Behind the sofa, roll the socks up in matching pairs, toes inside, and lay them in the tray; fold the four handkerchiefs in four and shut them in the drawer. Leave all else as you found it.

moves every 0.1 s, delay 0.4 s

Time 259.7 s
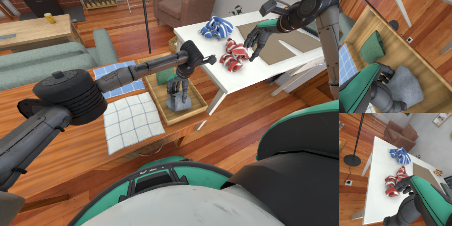C562 R589575363500600500508500600075t515502625i521592625m504592625r488593622l473591608e615564269 L517614332505588453535455418071t515497625i521412626m504412626r486414623l471410609e453553285 E485555

L500500499503500501500
L499500499503500501500
L500499499503500500500
L500499500503500500500
L500500500503500501500
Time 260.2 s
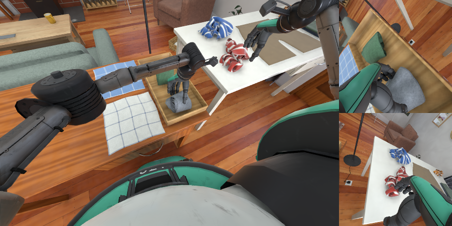C562 R589575363500600500508500600075t515502625i521592625m504592625r488593622l473591608e615564269 L517614332504590458536459416075t515498624i521408625m504408625r488408622l473408608e452553285 E485555

L500500499503500501500
L500499499502500501500
L500499500502500501500
L500499500503500501500
L500499500503500500500
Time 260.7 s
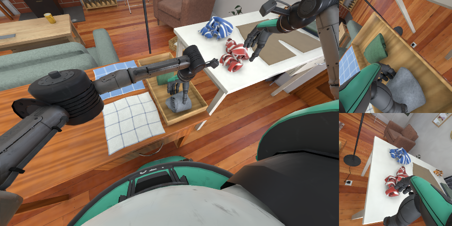C562 R589575363500600500508500600075t515502625i521592625m504592625r488593622l473591608e616564269 L517614332502593463536464414075t515498624i521408625m504408625r488408622l473408608e451554285 E485555

L500499500503499500500
L499499500503499501500e499496501
L499499499503500501500
L500499500503500501500
L500500500
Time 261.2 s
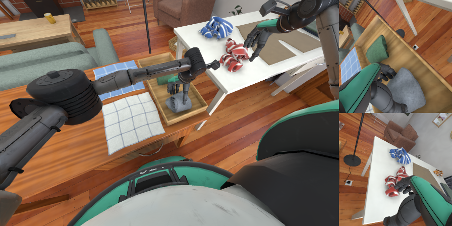C562 R589575363500600500508500600075t515502625i521592625m504592625r488593622l473591608e615564269 L517614332502594467537469412075t515498624i521408625m504408625r488408622l473408608e450553285 E485555

L500499500502500500500
L499499500503500501500
L500499500503500501500
L500500499502500500500
L500500500501500500500
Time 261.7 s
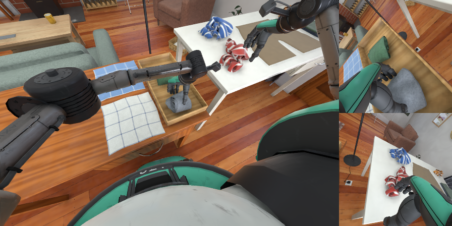C562 R588576363500600500508500600075t515502625i521592625m504592625r488593622l473591608e615564269 L517614332500596472538473411075t515498624i521408625m504408625r488408622l473408608e449553285 E485555

L500500500
hold
hold
R494499497500495500500 L500479499504502500500
R488499494500489500500 L499460499507504499500
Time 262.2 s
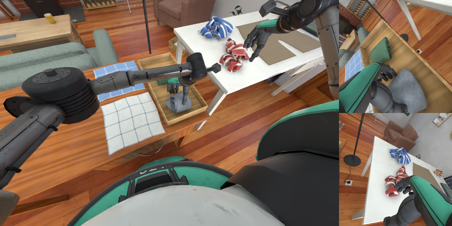C562 R589576363500600500508500600075t515502625i521592625m504592625r488593622l473591608e615564269 L517614333500597475538477410075t515498624i521408625m504408625r488408622l473408608e449553285 E485555

R486499492500486500500 L498458500508506499500
R486499493500485500500 L497468500507508499500e484483503
R487500494500484500500 L494476501506512499500
R487502494500484500500 L490480501505514499500
R487504494500484500500 L486483501504515498500
R487504494500484500500 L482485500504516498500
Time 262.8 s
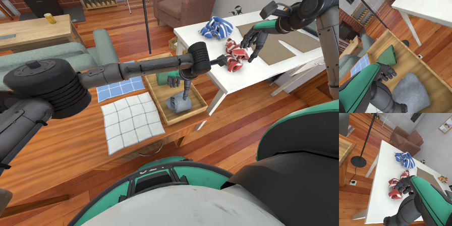C562 R585575362500600500495500600075t515502625i521592625m504592625r488593622l473591608e615565268 L516602333499599483533484407075t515498624i521408625m504408625r488408622l473408608e445548287 E485555

R488505494499484500500 L477488500504516499500
R488506494499484500500 L474490501504515499500
R489507495500484500500 L470493501504515498500
R490507496500485501500 L470495500504514498500e461495483
R493505497500491501500 L480497499502509499500e475496488
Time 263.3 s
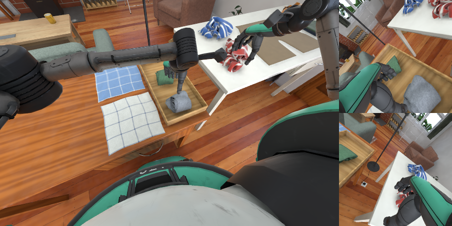C562 R578577359500600500469500595075t515502625i521592625m504592625r488593622l473591608e615566267 L512592333499600492511493401075t515498624i521408625m504408625r488408622l473408608e431543286 E485555

hold
hold
R502500500500500500500 L501500501500500500500
hold
hold
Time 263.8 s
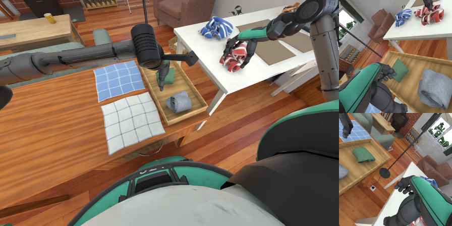C562 R572580356500600500443500582075t515502625i521592625m504592625r488593622l473591608e614567267 L497588334500600501483501401075t515498624i521408625m504408625r488408622l473408608e412541279 E485555

L500500499
B497507506
B493518516
B488530527
L494498497 B484538534
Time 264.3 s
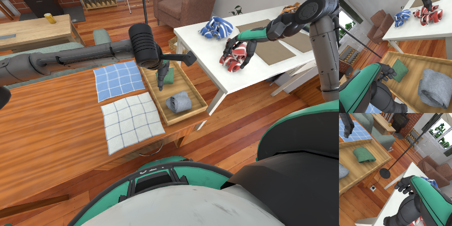C562 R573580356500600500443500582075t515502625i521592625m504592625r488593622l473591608e614568267 L497588334500600501483501402075t515498624i521408625m504408625r488408622l473408608e412541278 E485555

B482542537
B483540536
B486534532
B490525523
B495513512
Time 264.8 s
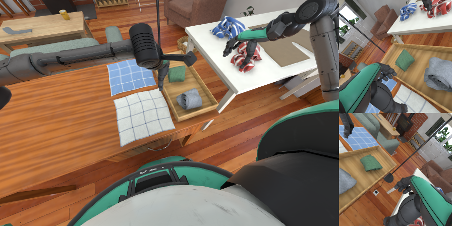C563 R572581356499600500443500582075t515502625i521592625m504592625r488593622l473591608e614568266 L497588334500600500483500401075t515498624i521408625m504408625r488408622l473408608e412541278 E485555

hold
hold
hold
hold
hold
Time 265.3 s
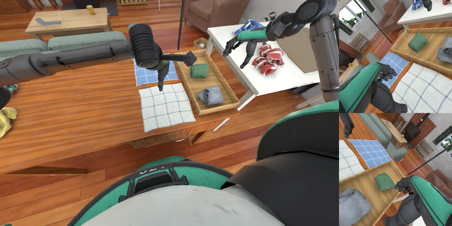C562 R573580356500600500443500582075t515502625i521592625m504592625r488593622l473591608e615568268 L497588334501600501483501401075t515498624i521408625m504408625r488408622l473408608e413541279 E485555

E503501
E513507
E522513
E521513
hold
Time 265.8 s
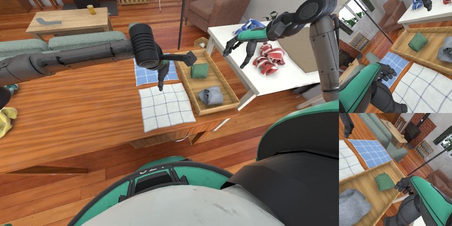C562 R573580356500600500443500582075t515502625i521592625m504592625r488593622l473591608e614568267 L497588334500600500483501401075t515498624i521408625m504408625r488408622l473408608e412541278 E485555

hold
hold
hold
hold
hold
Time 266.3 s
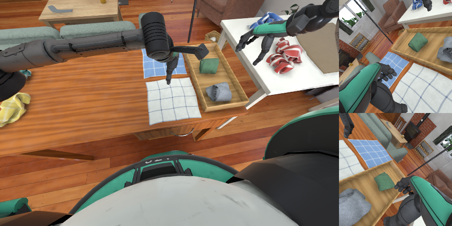C565 R582580351500600500449500586075t515502625i521592625m504592625r488593622l473591608e616567259 L505587335500600500476501403075t515498624i521408625m504408625r488408622l473408608e416540285 E489558

R486501485500493500500i500498500m500499500r500499500l499499501 L499500503500506500500t500499500i500501500m500501500l500502501
R472502470500486500500t500506500i500492500m500493500r500494500l499493501 L499501507500513500500t500493500i500507500m500507500r500506500l500507501
R465503464500484500500t500511500i500487500m500488500r500488500l499488501 L498502508500515500500t500488500i500512500m500512500r500511500l500512501
R465504465500484500500t500511500i500487500m500488500r500488500l500488500 L499503508500515500500t500488500i500512500m500512500r500511500l500511500
R466507466499483500500t500510500i500488500m500488500r500488500l500490499 L499504508500516500500t500489500i500512500m500512500r500512500l499510500
R466508468499483500500t500510500i500489500m500488500r500488500l500497500 L499505508500516499500t500490500i500512500m500512500r500512500l500504500
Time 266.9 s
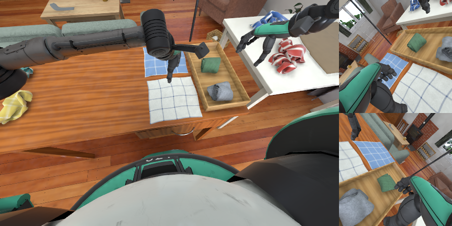C566 R581580348500600500447500585075t515502625i521592625m504592625r488593622l473591609e616568257 L506587335500600500471501404075t515498624i521408625m504408625r488408622l473408608e416540286 E490558

R466509470499483500500t500510500i500495500m500495500r500495500l500495500 L499506508500515499500t500491500i500505500m500506500r500510500l500504500
R466509471499483500500t500508500i500496500m500495500r500495500 L499506507500515500500t500498500i500505500m500505500l500504500
R467510473499483500500t500506499i500496499m500497499r500497500 L499507507500515500500t500497500e499500500
R467511475500483500500t500501500i500498500m500497500r500497500 L499508507500515500500t500498499m500502499
R467512478500484501500t500505499i500498500m500498500 L499508507500515500500t501487498i500507499m500504499
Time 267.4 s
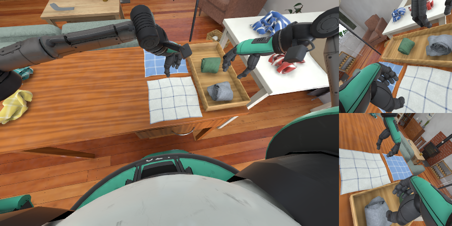C566 R563582330500600500424500565043t515516625i521573625m504575626r488576622l472575609e614573250 L505589340500600500445500416042t515483624i521426625m504425626r488424622l472424610e413541285 E490558

R466511480500484501500t501514497i500494499m500497499 L499508507500516499500t500499500i500501500m500501500
R466512482500484500500t500500501i500501500m499500500 L499509507500515499500t501492499i500505499m500503500
R467514483499483500500t500496501m500501500 L499510506501515500500t499504501i500497500m500499500
R467517484499483501500 L499511506501515500500m500499500
R467519486500484501500 L499513506500515500500
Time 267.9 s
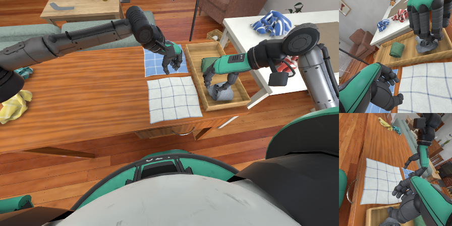C566 R545587316500600500408500539030t515524624i521568625m504569625r488570622l472572609e613574249 L505593343500600500424500435029t515475624i521432625m504431625r488430622l472428610e413542285 E490558

R467521487500484501500 L499515506500515500500
R467523487500483500500 L500516506500515500500t500501500
R467524489500483500500 L499517505500515500500
R470523491500485501500 L499516505500514499500
R481514495500491501500 L499510503500509500500
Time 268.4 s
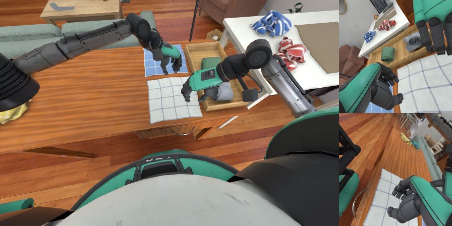C566 R525597306500600500400500507030t515524625i521569625m504570625r488570622l472572609e611576257 L504599347500600500408500461028t515475624i521431625m504431625r488430622l472428610e417546286 E490558

R493505498
L501499500
L501499500501500500500
R500501500 L500501500
R499508500 L500508502e503500500
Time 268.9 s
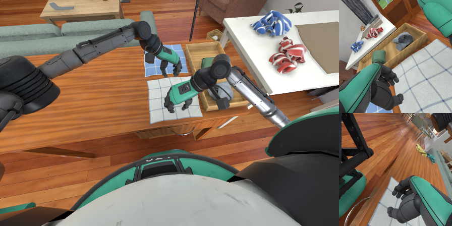C566 R512607302501600500402501482030t515524625i521569625m504570625r488570622l472572609e601583264 L504607349500600499402500482029t515475624i521431625m504431625r488430622l472428610e424552286 E490558

R499516501e498504492 L501516505e507503501
R499520501 L502520506
R499521501 L501522505
R499520501 L501520505
R499519500 L501519505
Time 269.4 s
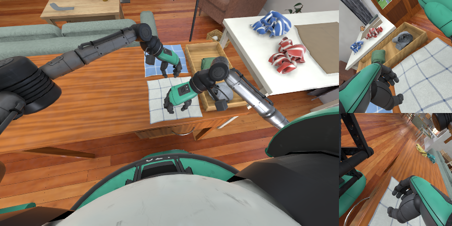C566 R511609302500600500402500482030t515524625i521569625m504570625r488570622l472572609e601583264 L504609350500600500402500482029t515475624i521431625m504431625r488430622l472428610e424552287 E490558

R499512500 L501512503
R500504500500499501500
hold
R500499500500500500500
hold
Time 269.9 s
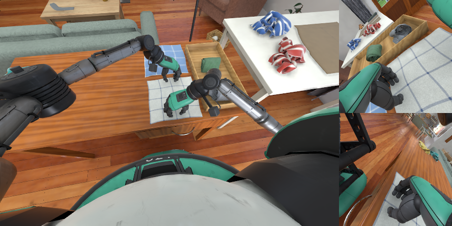C566 R511620302500600500402500482030t515524625i521569625m504570625r488570622l472572609e599585260 L505620353500600500402500482029t515475624i521431625m504431625r488430622l472428610e430556287 E490558

hold
R500500499 L500500500
R500501499 L500501500
R500502500 L500502500
R500503500 L500503500
R500503500 L500503500
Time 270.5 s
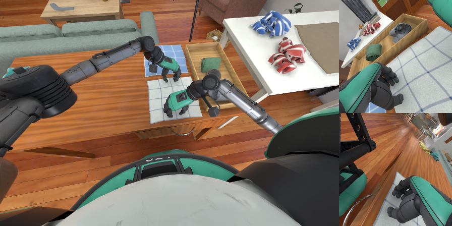C566 R511620303500600500402500482030t515524625i521569625m504570625r488570622l472572609e599585260 L505620353500600500402500482029t515475624i521431625m504431625r488430622l472428610e430557287 E490558

R500503500 L500503500
R500503500 L501503500
hold
hold
Lm500499500
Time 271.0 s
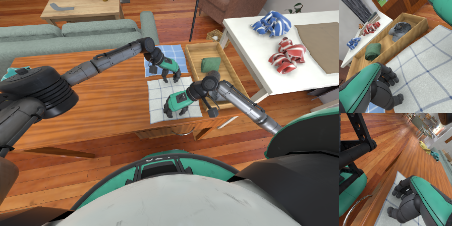C566 R511621302500600500402500482030t515524625i521569625m504570625r488570622l472572609e599586260 L505622353500600500402500482029t515475624i521431625m504431625r488430622l472428610e431558287 E490558

Ri501500501
Rt500503500i500499501m500498500r500497500l500497500 Lt500497500i500501500m500502500r500503500l500503500
Rt500506500i500496500m500495500r500495500l500495500 Lt500495500i500504500m500504500r500506500l500505500
Ri500495500r500495500l500495500
Rt500505500i500494500m500495500r500495500l500495500 Lt500494500m500504500r500506500l500506500
R501502500t500505500i500495500m500495500r500495500l500495500 Li500504500m500504500r500506500l500506500
Rt500505500i500494500m500495500r500495500l500495500 Lt500493499m500504500r500506500l500506500
Rt500505500i500494500m500495500r500494500l500495500 Lt500493499i500504500m500504500r500506500l500506500
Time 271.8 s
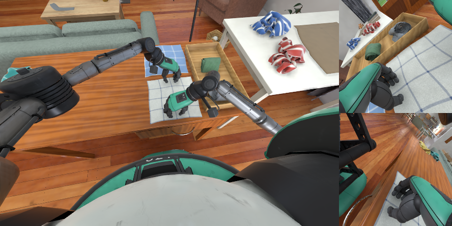C566 R510621303499600500402499482027t515526625i521568626m504568625r488568622l472569609e599586260 L505622354500600500402500482028t515476625i521432625m504433625r488432622l472431610e431558287 E490558

R501503500t500506500i500494500m500495500r500494500l500495500 Lt500493499i500504500m500504500r500506500l500506500
Rt500506500i500494500m500495500r500494500l500495500 Li500504500m500504500r500506500l501506500
Rt500506500i500494500m500495500r500494500l500494500 Lt500494500i500504500m500504500r500506499l501506500
Rt500506500i500494500m500495500r500494500l500494500 Lt500494500i500504500m500505500r500506499l500506500
Rt500506499i500494499m500495500r500494500l500494500 Lt500493499i500504500m500505500r500506500l500506499
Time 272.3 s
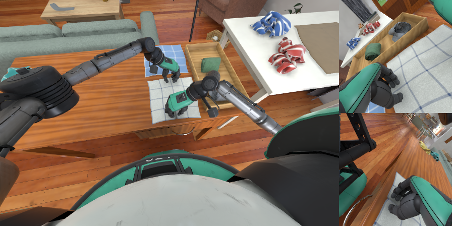C566 R511621303500600500402500482014t515532625i521561626m504561625r488561622l472562609e599586260 L505622354500600500402500482020t515473625i521438625m504438625r488441622l472438610e431558287 E490558

R501502500t500507499i500493498m500495500r500495500l500494500 Lt500491499i500504500m500505500
Rt500503499m500494499 Li500504500m500505500
R500503500t501508497m500497498 Lt500493499i500505500m500505500l500501500
Rt502521492i499488495m500494496 Lt500492499i500505500m500505500
Rt504533485i498482492m501492495 Li500505499
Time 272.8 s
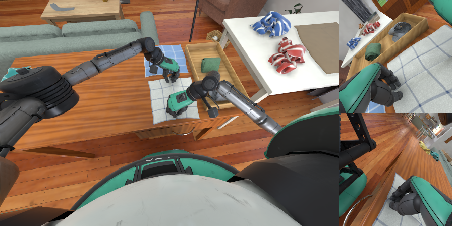C565 R511621303499600500402499482000t515538625i521553626m504553626r487550622l472553609e600586260 L505622354500600500402500482008t515468625i521444625m504446625r488451622l472449610e431558287 E490558

Rt504536482i497480491m501490495 L500503500t500492500i500505499
Lt501489497i500505499m501503499
Lt502476491i499512495m501507496
Lt504465483i498519491m501511494
R501503500 Lt504462481i497519491m501511494
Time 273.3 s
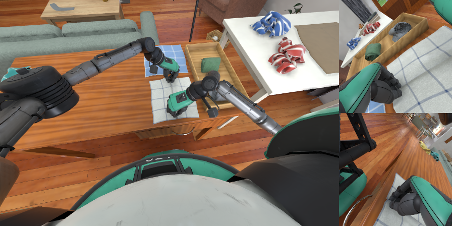C566 R510621303500600500402500482000t515539625i522551626m504552626r487547622l472549609e599586260 L505622354500600500402500482000t515465626i521449626m504451626r488453622l472451609e431558287 E490558

hold
hold
hold
Lt504463482
hold
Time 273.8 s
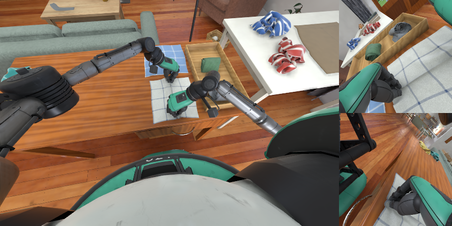C566 R510621303500600500402500482000t515539625i522551626m504552626r487547622l472549609e599586260 L505621354500600500402500482000t515463626i521451625m503453625r488453622l472451609e431558287 E490558

hold
hold
hold
hold
hold
L500504500
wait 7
R501495500 L500496499
R501488499 L499489499
R500484499 L499484501
R500483499t504536483 L499483500
R500482499 L499482500
R500483499 L499482500
R500483499t504536482 L500483500
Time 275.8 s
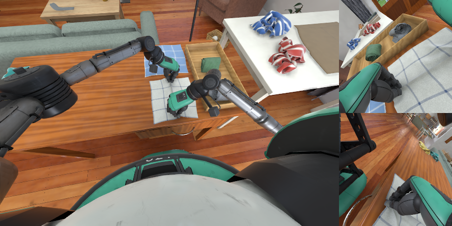C566 R511620303500600500402500482000t515539625i522551626m504552626r487547622l472549609e600585261 L505620353500600500402500482000t515462625i522450626m503453625r488453622l472451609e430557287 E490558

R500484499500500499500i496479490m501488494 L500484500
R499490499 L499490500
L499496500
R500500500
Rm498488494
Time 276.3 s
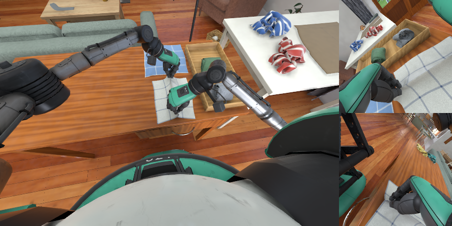C566 R511610302500600500402500482000t515540625i522551626m504552626r487547622l472549609e600584263 L505611353500600500402500482000t515462625i522450626m503453625r488453622l472451609e428553287 E490558

hold
hold
hold
hold
hold
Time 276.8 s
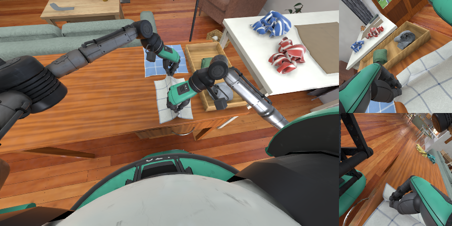C566 R511608302500600500402500482000t516540625i522551626m506553627r487547622l472549609e599583265 L504608353500600500402500482000t515462625i522450626m503453625r488453622l472451609e427552288 E490558

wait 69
R500486500 L500487500
R501474500 L500474500e495486503
R501470500 L499469499
R501473500 L498472499
R500477501 L498476499
R500482500499500500500 L498480499
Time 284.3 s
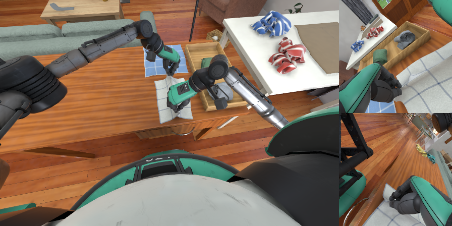C566 R511607302500600500402500482000t515540625i522551626m503551626r487547622l472549609e599583266 L504608353500600500402500482000t516462625i522450626m503453625r488453622l472451609e427552288 E490558

R499487499 L497486499
R498492499500500499500 L495491499500500499500
R493496499500500498500 L490494498500500498500
R488497498500500497500 L485496498500500497500
R481497496501500497500 L479497497501500496500
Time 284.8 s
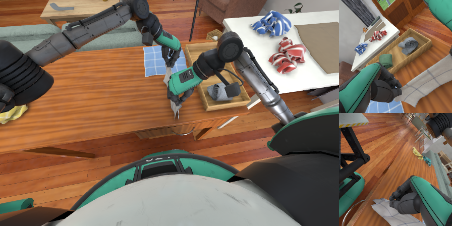C566 R511592303500600500402500482000t515540625i522551626m503550626r487547622l472549609e598581272 L504593352500600500402500482000t516462625i522450626m503453625r488453622l472451609e424545289 E490558

R476498495501501496500 L475498496501500496500
R473499495501501496500 L471499495500500497500e476501487
R473499495501500497500 L471499495500500497500
R483499496 L481499496
R493500498 L493500498
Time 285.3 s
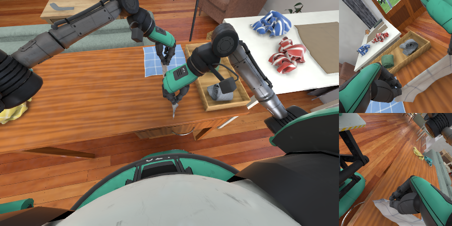C566 R506590302504600500402504482000t515540625i522551626m503550626r487547622l472549609e592581277 L498590351504600501402504482000t516462625i522450626m503453625r488453622l472451609e417546286 E490558

L500499500500501500500
R501500500
L500500500
hold
hold
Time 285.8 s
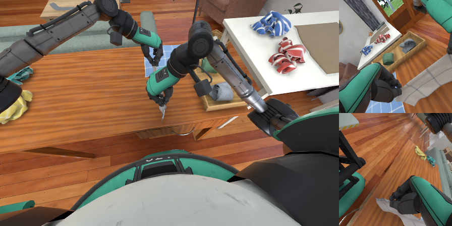C566 R496589300509600502402509482000t515540625i522551626m503550626r487547622l472549609e583583284 L487590349508600502402509481000t516462625i522450626m503453625r488453622l472451609e409547281 E490558

hold
hold
hold
hold
hold
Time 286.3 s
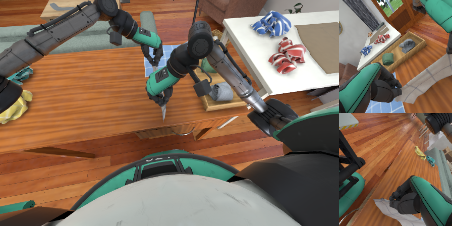C566 R496589300508600502402508482000t515540625i522551626m503550626r487547622l472549609e583583284 L487590349508600502402509482000t516462625i522450626m503453625r488453622l472451609e409547281 E490558

hold
hold
hold
hold
hold
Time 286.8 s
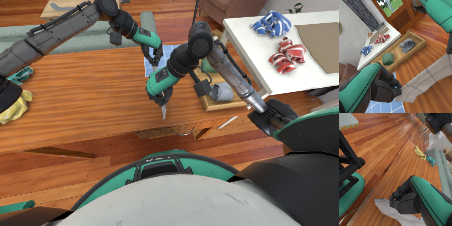C566 R496589300508600502402508482000t515540625i522551626m503550626r487547622l472549609e583583283 L487590349508600502402508482000t516462625i522450626m503453625r488453622l472451609e409547281 E490558

hold
hold
hold
hold
hold
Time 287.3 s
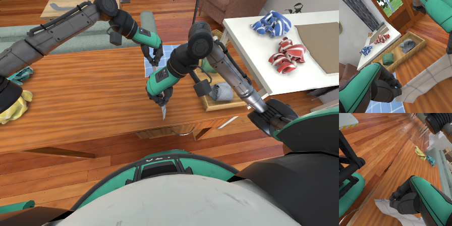C566 R496589300508600502402508482000t515540625i522551626m503550626r487547622l472549609e583583283 L487590349508600502402508482000t516462625i522450626m503453625r488453622l472451609e409547281 E490558

hold
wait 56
R492501498500500498500 L491501498500500499500
R483503497500500497500 L483503496500500497500
R479504497500500497500 L478504495500500496500
R479505497501500497500 L479505496501500497500
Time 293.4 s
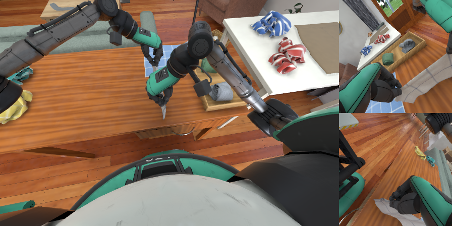C566 R496589300508600502402508482000t515540625i522551626m503550626r487547622l472549609e583583283 L487590349508600502402508482000t516462625i522450626m503453625r488453622l472451609e409547281 E490558

R480506497501501497500 L480506496501500497500
R481507497501501497500 L481507496500500497500
R482509496501500498500 L481509497500500497500
R482510496501500498500 L482511496500500498500
R482511496500500498500 L482511497500500498500e491503490
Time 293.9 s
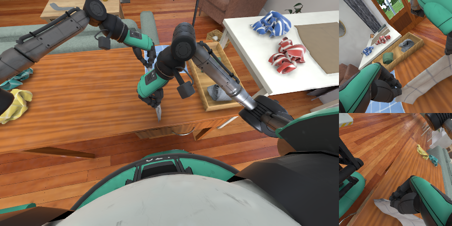C566 R489591299513599502403513482000t514542625i523551626m503550626r487547622l472549609e575583287 L480591348512599502402513482000t516462625i522450626m503453625r488453622l472451609e403549276 E490558

R483511497500500498500 L483511497500500497500e491503490
R483512497501500498500 L483512497501500497500
R483512497501500497500 L483512497501500497500
R483511497501500497500 L483511497500500497500
R483512497501500498500 L483512497500500498500
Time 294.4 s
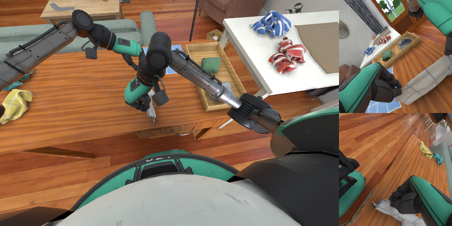C566 R479596297518598503403518482000t514542625i523551626m503550626r487547622l472549609e566584289 L470596346517598503403517482000t516462625i522450626m503453625r488453622l472451609e398553270 E490558

R483512497501500498500e488497502 L483512497500500498500
R484512497500500498500e489493506 L483512497500500497500
R484512497500500498500e488494505 L483512497501500497500
R484513497501501498500 L484513497501500497500
R483511497501501498500 L483511497
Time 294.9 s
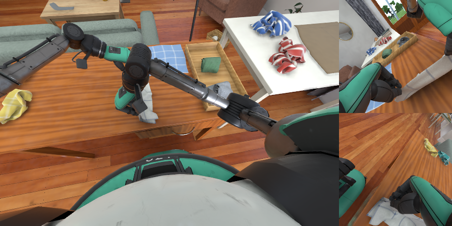C566 R470602296523597504404523482000t514542625i523551626m503550626r487547622l472549609e557584290 L461602344522597504404523483000t516462625i522450626m503453625r488453622l472451609e394555265 E490558

R483511497501500498500 L483512497500500498500
R483511497501500498500 L483512497500500497500
R483512496501500497500 L483512497500500497500
R482511497 L482511497501500497500
R482511497500500498500 L483511497501500497500
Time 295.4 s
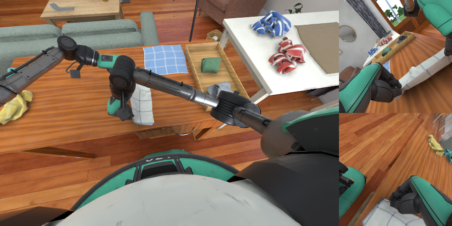C566 R461609294527596504405528483000t514542625i523551626m503550626r487547622l472549609e550582291 L452609343527596505405527483000t516462625i522450626m503453625r488453622l472451609e393559260 E490558

R482510497500500497500e482492503 L482511497500500497500
R482510497501500497500e483487507 L482510497500500497500
R482510497501500497500e483485507 L482509497501500497500
R483509497501500498500e483486505 L483509497501500497500
R490505498e489491503 L489506498
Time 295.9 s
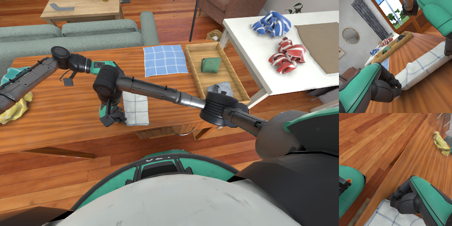C566 R452615293532595505407532483000t514542625i523551626m503550626r487547622l472549609e540581290 L443616341532594506407533483000t516462625i522450626m503453625r488453622l472451609e392562257 E490558

R497501499e497497502 L496502499
R500499500500500500500
hold
hold
hold
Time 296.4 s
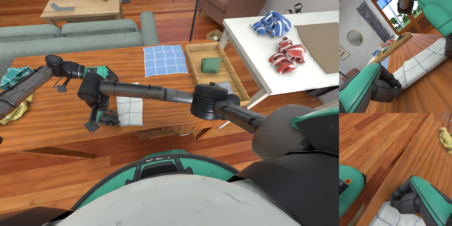C566 R444620291537593507409538483000t514542625i523551626m503550626r487547622l472549609e532575293 L435620339537593507409538483000t516462625i522450626m503453625r488453622l472451609e392563256 E490558

hold
hold
hold
R500500500500500501500 L500499500500500501500
R499500499500500502500t504526487i497485493m501495496r500503500l500504500e503497504 Lt503471487i498514494m501504497r499496500l499497501
